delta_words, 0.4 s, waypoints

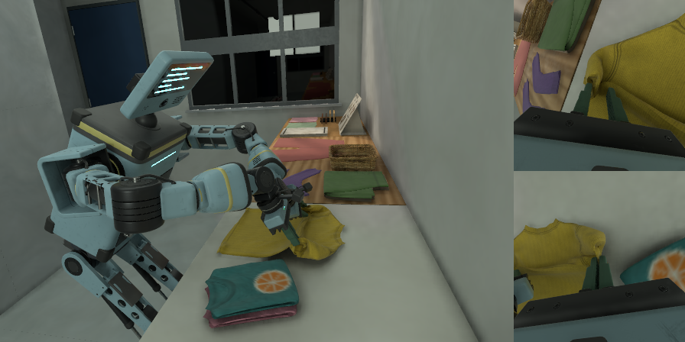R 72 474 792, 45 89 4, -18 13 -98, 3. L 135 521 1077, 51 63 59, 0 69 -73, 27. Base. Camera 556, -2 31 95, 100 7 0

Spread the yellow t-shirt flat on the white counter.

R up 2 away 1 tipnear 2 cw 1 tipleft 1 L left 1 up 26 away 5 tipnear 10 cw 2 tipleft 3 B500500500
